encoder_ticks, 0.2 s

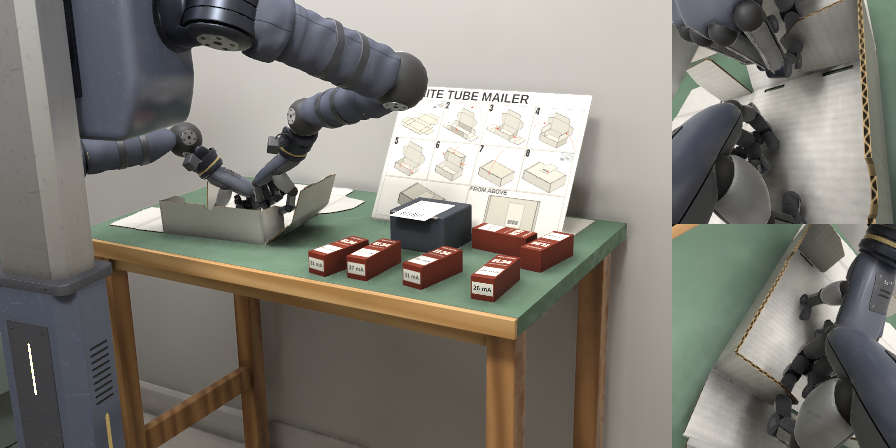R joints 62 32 -93 92 76 -46 -31, 472 -51 842, 8 -14 -99, 5 99 -14, 0, tips 18 36 106, 19 50 108, 6 44 63, -10 41 57, -22 41 52. L joints 22 21 -40 88 46 -58 -28, 498 54 799, 2 0 -100, -50 86 -1, 28, tips 16 -17 107, 16 -76 108, 6 -44 75, -10 -40 66, -22 -39 60. Torso joints 781. Base. Camera -1080 -984 1355, 85 44 -28, 45 -89 -4
2753,2416,991,3096,2909,1528,1698,0,18,36,106,19,50,108,6,44,63,-10,41,57,-22,41,52,2299,2283,1589,3047,2569,1388,1729,28,16,-17,107,16,-76,108,6,-44,75,-10,-40,66,-22,-39,60,781,0,0,2048

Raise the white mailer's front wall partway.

2753,2406,989,3079,2912,1526,1691,0,19,51,98,23,36,97,6,45,62,-10,42,57,-21,41,52,2293,2281,1586,3022,2577,1402,1711,30,18,-15,107,16,-75,109,6,-44,75,-10,-40,66,-21,-39,60,779,0,0,2048
